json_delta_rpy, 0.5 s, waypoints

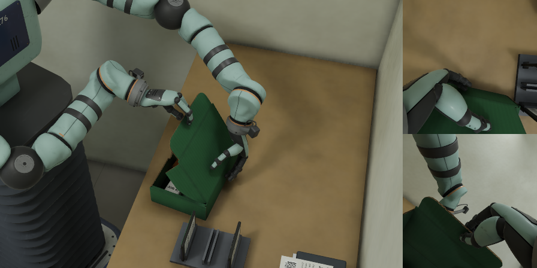R 477 176 219, 59 17 -79, 78 13 62, 0, tips 13 32 105, 18 45 106, 3 46 105. L 576 181 81, -22 -81 -55, -29 -48 83, 70, tips 12 2 104, 18 -80 106, 3 -81 105. Base. Camera 1003 -580 1211, -36 56 -75, 84 54 0

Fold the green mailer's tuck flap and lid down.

{"right": {"position": {"x": -10.2, "y": -2.3, "z": -10.0}, "rotation": {"roll": 0.9, "pitch": -5.9, "yaw": 0.0}, "thumb": {"thumb_x": 2.0, "thumb_y": 23.0, "thumb_z": -11.0}, "index": {"index_x": -2.0, "index_y": -18.0, "index_z": -9.0}, "middle": {"middle_x": 1.0, "middle_y": -8.0, "middle_z": -4.0}}, "left": {"position": {"x": 0.1, "y": 0.1, "z": -0.1}, "thumb": {"thumb_x": 0.1, "thumb_y": -0.1, "thumb_z": 0.0}, "index": {"index_x": -0.1, "index_y": -0.5, "index_z": -0.1}, "middle": {"middle_x": -0.1, "middle_y": 0.1, "middle_z": 0.1}}, "base": {"forward": -0.2, "left": 0.0, "turn_left": 0.0}}
